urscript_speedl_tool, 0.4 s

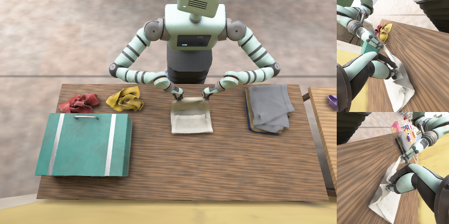R 46 1021 446, 0 97 -25, 100 0 -1, 0, tips 12 32 105, 17 46 104, 3 44 106. L 226 1022 447, 0 97 -26, 100 -1 -1, 0, tips 13 -43 102, 19 -52 105, 4 -32 101. Base. Camera 1135, -1 94 33, 100 1 0

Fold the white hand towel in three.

speedl(in_tool([-0.032, 0.001, -0.015, 0.00, 0.09, 0.00]), a=5) # right
rq_move(255) # right
set_thumb([0.000, 0.000, 0.000]) # right
set_index([0.000, 0.000, 0.000]) # right
set_middle([0.000, 0.000, 0.000]) # right
speedl(in_tool([-0.035, 0.002, -0.014, 0.00, 0.11, 0.00]), a=5) # left
rq_move(255) # left
set_thumb([0.000, 0.000, 0.000]) # left
set_index([0.000, 0.000, 0.000]) # left
set_middle([0.000, 0.000, 0.000]) # left
set_base([0.000, 0.000, 0.000])
